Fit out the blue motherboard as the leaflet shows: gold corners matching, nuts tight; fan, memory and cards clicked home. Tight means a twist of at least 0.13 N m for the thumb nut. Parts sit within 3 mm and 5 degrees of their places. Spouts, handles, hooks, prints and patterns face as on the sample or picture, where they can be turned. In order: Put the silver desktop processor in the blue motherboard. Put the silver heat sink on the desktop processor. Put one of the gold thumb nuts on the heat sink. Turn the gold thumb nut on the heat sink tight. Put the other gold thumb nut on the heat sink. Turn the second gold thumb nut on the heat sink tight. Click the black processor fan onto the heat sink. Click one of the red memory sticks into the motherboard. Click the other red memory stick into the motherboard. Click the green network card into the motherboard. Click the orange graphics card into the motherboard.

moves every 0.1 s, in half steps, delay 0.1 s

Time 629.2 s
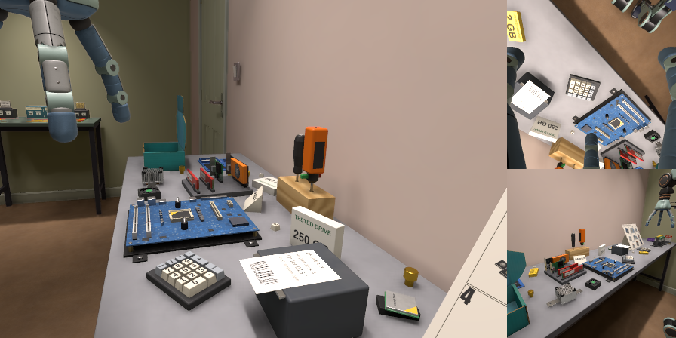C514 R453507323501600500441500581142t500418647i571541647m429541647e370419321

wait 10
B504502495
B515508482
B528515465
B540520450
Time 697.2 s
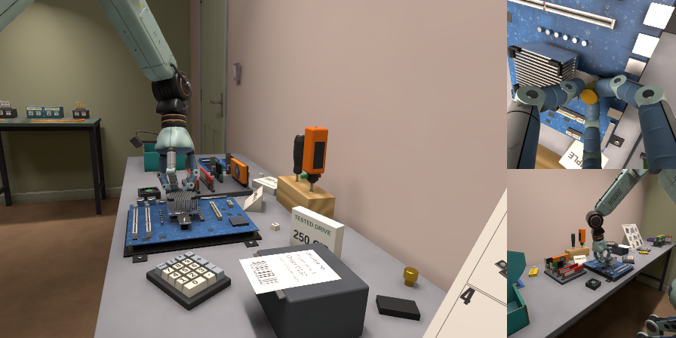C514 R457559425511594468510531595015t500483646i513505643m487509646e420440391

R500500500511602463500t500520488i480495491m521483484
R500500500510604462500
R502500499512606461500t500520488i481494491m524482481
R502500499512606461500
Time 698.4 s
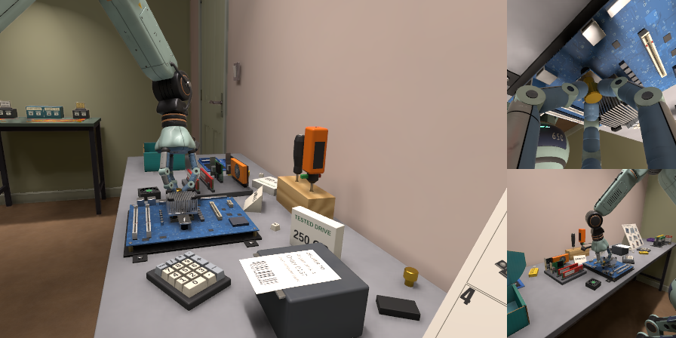C514 R457559425511594468552467421014t500487643i513509646m485509647e420440391

R499502498511600463500
R499502498506564477500
Ri474490483m523481481
hold
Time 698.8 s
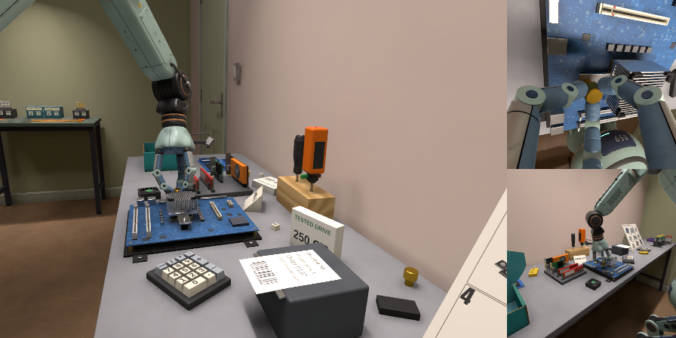C514 R458559425511594468493469405014t500487643i515507647m487509646e420440391

hold
R499498498t500507497i486495493m513489492
R498494501498492501500t500499500i500499500m501500500
R499490503494456514500t500498500i502501500m499501500
R497486504489418528500
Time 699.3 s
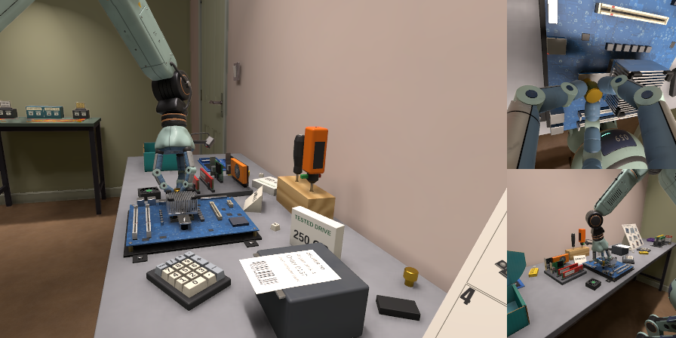C514 R458559425511594468494469405016t500486644i515508647m486509646e420440391

R497490504486400536500
R499496503487396537500t500501500i502501500m499500500
R501500502487396537500t500498502i501502500
R502500499487396537500t500497502m498500501
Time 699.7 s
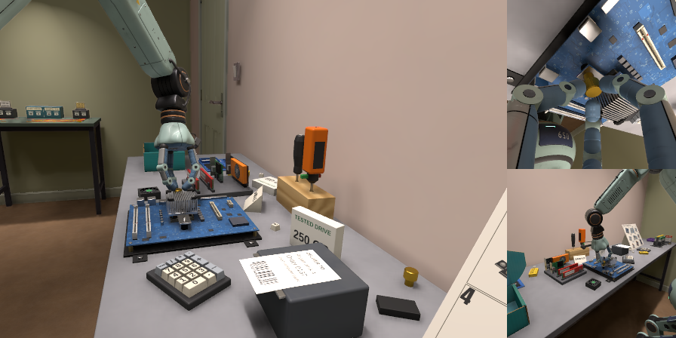C514 R457557426511594468563468429019t500485644i517509647m485510646e419439390

R500500500487396537500t500496502m498500501
R500500500487394537500t500497501
R500500500487394537500
R500500500489396537500m499500500
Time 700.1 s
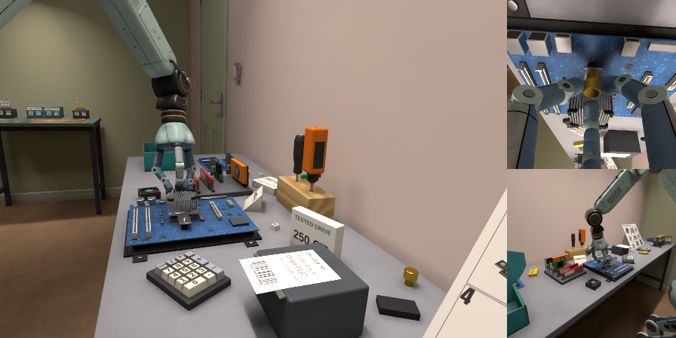C514 R457557426511594467599488499023t500481646i518510647m483510647e419439390

R500500500487396537500
R500500500486396536500
R500500500486396536500
R500500500487394537500
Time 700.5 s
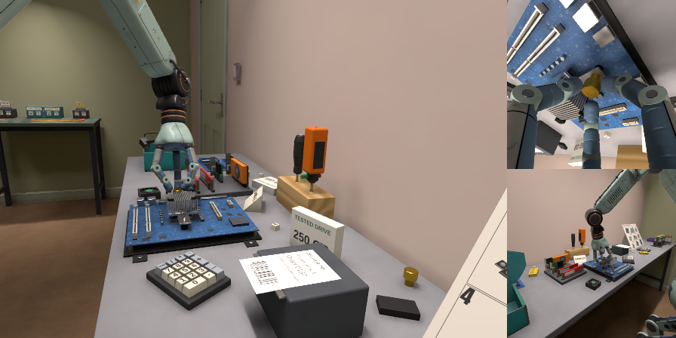C514 R457557426512594468570515569024t500480646i518510647m483510647e419439390

R500500500487396537500
R500500500487396537500
R500500500487396537500
R500500500487396537500
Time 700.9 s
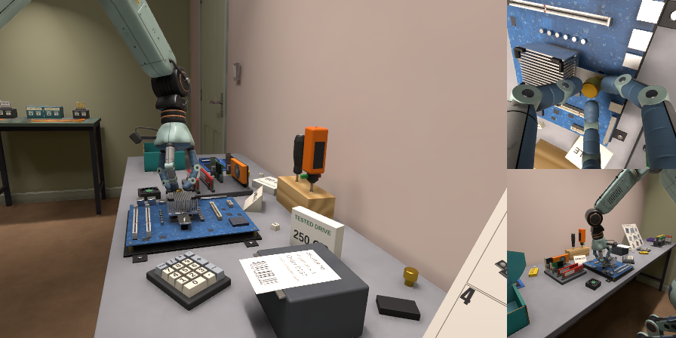C514 R457557426512594468505532595024t500480646i518510647m483510647e419439390

R500500500486396536500
R500500500486396536500
R500500500487394537500
R500500500487396537500
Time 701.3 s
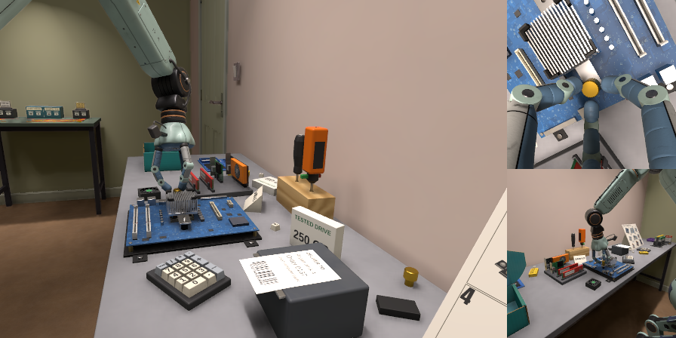C514 R457557426512594467423529557024t500480646i518510647m483510647e419439390

R500500500489396537500
R500500500487396537500
R500502500486396536500
R502506499487396537500
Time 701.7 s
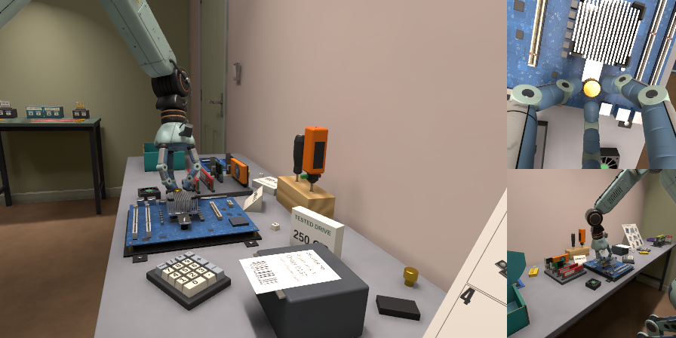C514 R457557426511594468402506482024t500480646i518510647m483510647e419439390

R501510497487396537500
R502514495488402535500
R500510496493438521500
R501504497497476508500t500499500
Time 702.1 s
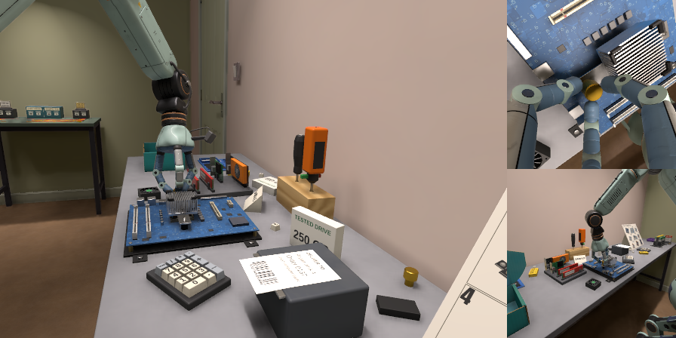C514 R457559425511594467443479421024t500480646i518510647m483510647e420440391

hold
hold
R500500500506544484500t500504500i496498499m504498500
R500500500512588470500
